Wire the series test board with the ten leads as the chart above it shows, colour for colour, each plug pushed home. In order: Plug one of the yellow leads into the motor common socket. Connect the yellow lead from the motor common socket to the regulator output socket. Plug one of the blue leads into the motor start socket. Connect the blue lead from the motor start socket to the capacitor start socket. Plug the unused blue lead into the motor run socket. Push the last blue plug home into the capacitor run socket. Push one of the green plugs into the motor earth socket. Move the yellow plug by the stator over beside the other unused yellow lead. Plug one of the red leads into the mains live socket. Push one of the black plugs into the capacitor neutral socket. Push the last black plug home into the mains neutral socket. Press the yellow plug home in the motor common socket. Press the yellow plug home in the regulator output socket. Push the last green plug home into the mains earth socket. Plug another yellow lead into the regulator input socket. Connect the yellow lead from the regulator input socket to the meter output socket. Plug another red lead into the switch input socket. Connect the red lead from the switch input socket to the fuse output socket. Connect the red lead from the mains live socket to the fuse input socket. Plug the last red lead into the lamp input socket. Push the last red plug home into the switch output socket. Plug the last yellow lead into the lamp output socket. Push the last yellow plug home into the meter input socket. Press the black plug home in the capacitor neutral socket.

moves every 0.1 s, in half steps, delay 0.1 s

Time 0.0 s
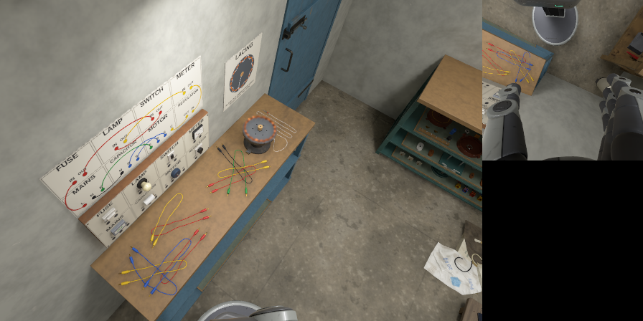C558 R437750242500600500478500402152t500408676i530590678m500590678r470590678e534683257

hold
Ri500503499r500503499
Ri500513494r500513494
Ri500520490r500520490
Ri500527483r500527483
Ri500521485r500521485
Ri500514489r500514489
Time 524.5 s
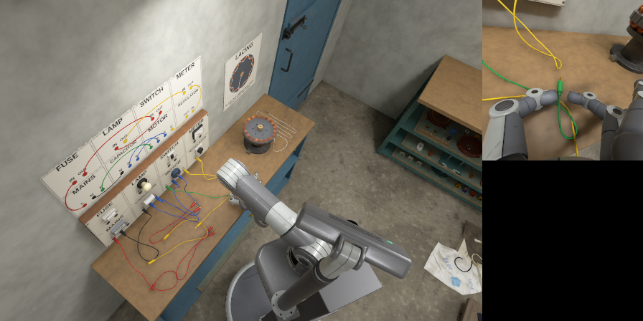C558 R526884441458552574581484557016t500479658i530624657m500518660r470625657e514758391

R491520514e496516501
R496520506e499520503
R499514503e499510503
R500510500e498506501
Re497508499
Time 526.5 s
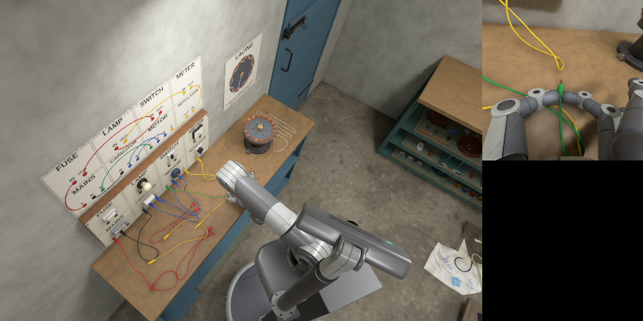C558 R523888445458553574581485557005t500482658i530617663m500510661r470620661e513761392

R503494503i500492505r500492506
R501488502t500518489i500492505m500475482r500492506
R500484500t500518489i500492505r500492505
Rt500515491i500492505m500479486r500492505
Rt500512494i500492504m500484490r500492505
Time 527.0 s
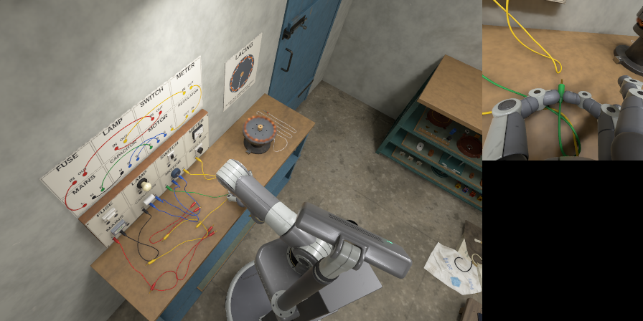C558 R523886445458552574581484557005t500483659i530605671m500510661r470608669e514759391

R500500500t500510495i500491504m500487492r500492505
Ri500492504r500492504
Rr500495502
hold
Ri500500499r500497501
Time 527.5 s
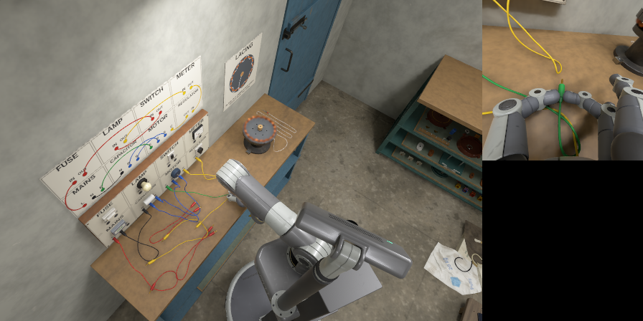C558 R523886445458552574581484557005t500483659i530593677m500511661r470598675e514759391

hold
Re522490524
Rt500511493i500501500m500484490e539484540
Rt500513492m500482488e538488537
Rt500514491m500479486e537488535
Rt500516490m500477485e542488537
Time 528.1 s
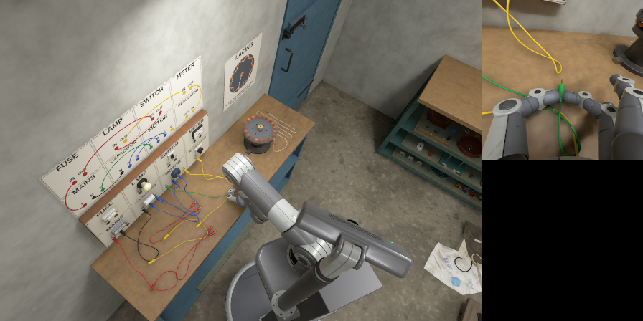C558 R523886445459552575581483556005t500483659i530594676m500511661r470595676e520756397

Rt500518489m500474482e541490533
R501496497499498503500t500518488m500474481
R498492490497496503500
R495484481496490506500t500516490m500476484r500498501
R494478474497486508500t500512492i500497501m500481488r500496502
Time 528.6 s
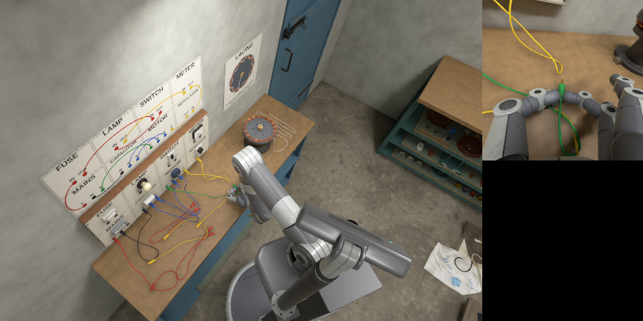C558 R523885444457552574580485558005t500483660i530594676m500511661r470595676e527754404

R494474468497486508500t500511493m500484490
R490472463497484508500t500510494i500499501m500486491r500499500
R485476456497484508500i500501500
R482482453497486508500t500511493m500483490r500502499
R479486452498488507500t500510494m500485491r500501500
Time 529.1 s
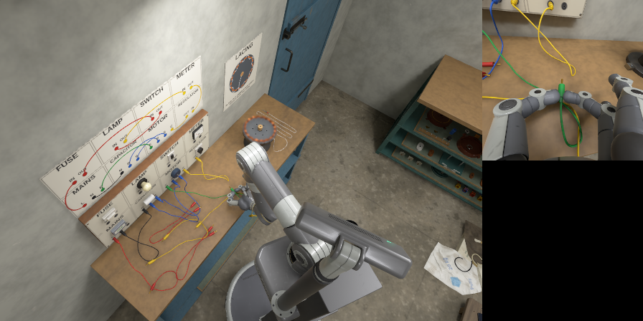C558 R520878434444551565572492569005t500483660i530593677m500511661r470592677e531749405

R477490447498488507500m500486492r500501500
R476492445500488506500i500501500e497514503
R477494447500490506500r500501500e494518502
R475494447498490507500m500485491e496518501
R474494446498488507500t500509494m500486491e497518503
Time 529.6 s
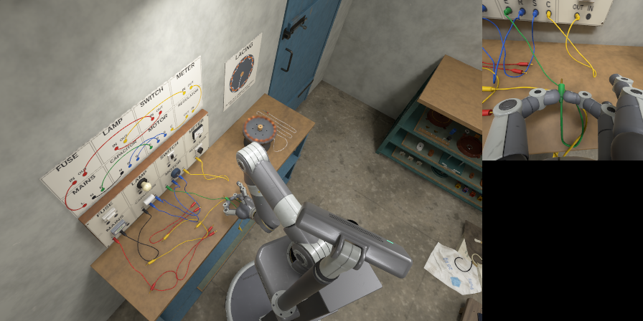C558 R514875419435548558565497576005t500483659i530594677m500511662r470594677e531751406

R475494447500490506500t500510494e494518502
R473494448500494504500t500509494
R469498448499496503500
R465500449501498502500i500500499
R463500450501498502500e478518487
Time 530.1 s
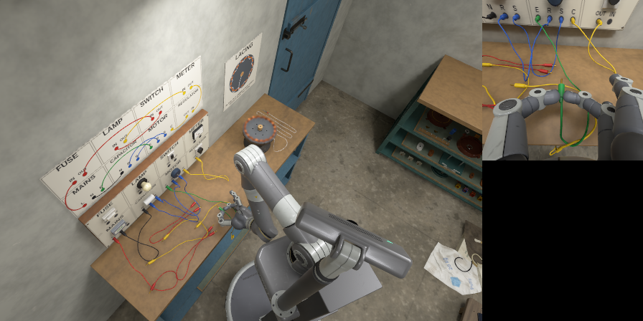C558 R506873404429546553560500580005t500483659i530594677m500511662r470595677e529754405

R464498452
R463500450
R463500450
R463500450e473514481
R463500450
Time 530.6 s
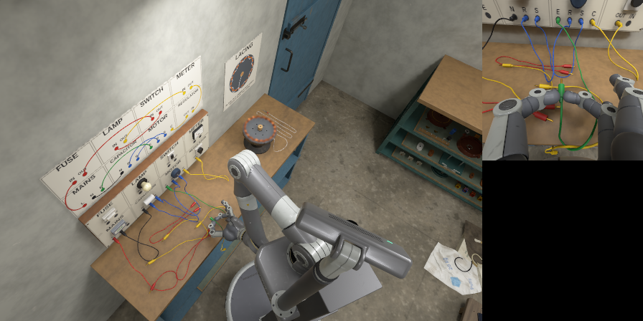C558 R496873390428545553559500581005t500483659i530594676m500511662r470595677e524759402

R461500451
R464500452
R464500452
R463500450e472512472
R464498452
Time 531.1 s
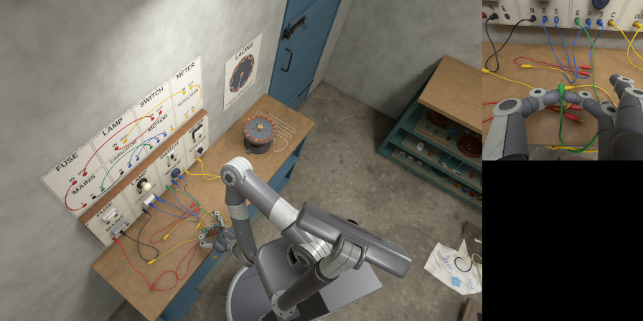C558 R486874376428545553559500581005t500483659i530594676m500511662r470595677e517763397

R467498455
R477500468
R486500480
R494500490
R496500495
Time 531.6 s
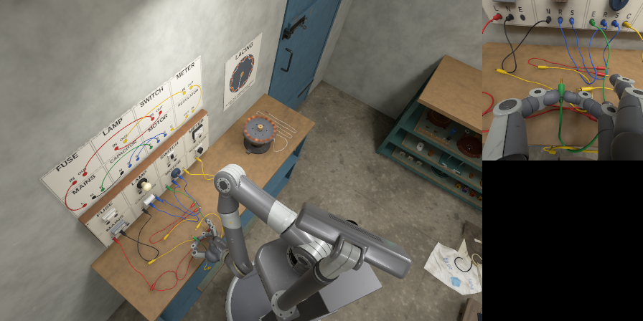C558 R478873366428545553559500581005t500483659i530594676m500511662r470595677e512766391

hold
hold
hold
hold
hold
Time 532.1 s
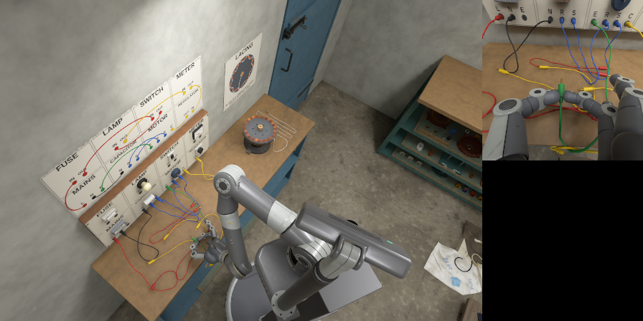C558 R478873365428545552559500581005t500483659i530594676m500511662r470595677e511766390

hold
hold
hold
hold
hold
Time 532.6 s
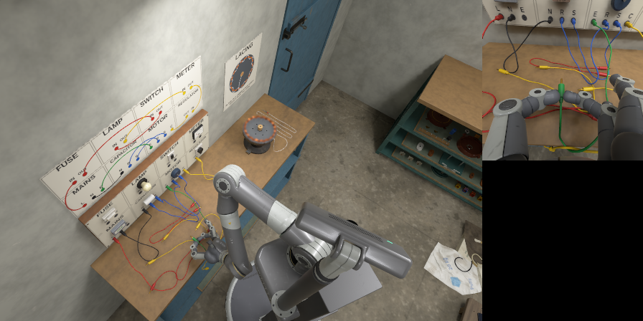C558 R478873365428545552559501581005t500483659i530594676m500511662r470595677e511766390

hold
hold
hold
hold
hold
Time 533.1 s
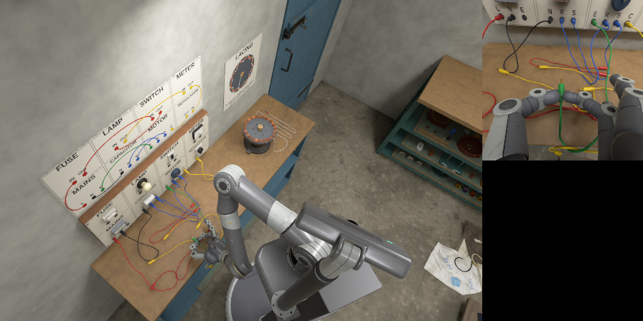C558 R478873365428545552559501581005t500483659i530594676m500511662r470595677e511766390

hold
hold
hold
hold
hold
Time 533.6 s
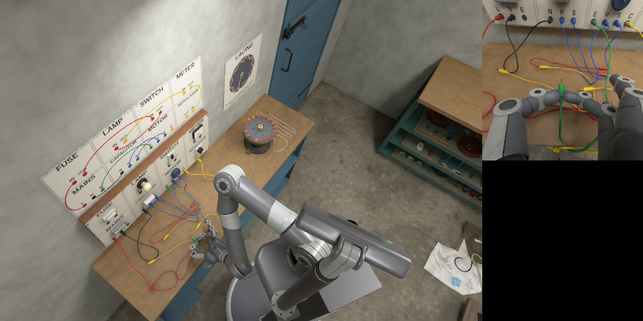C558 R478873365428545552559501581005t500483659i530594676m500511662r470595677e511766390

hold
hold
hold
hold
hold
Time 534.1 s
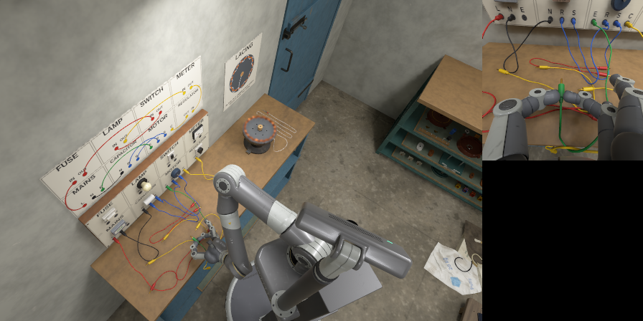C558 R478873365428545552559501581005t500483659i530594676m500511662r470595677e511766390

hold
hold
hold
hold
hold
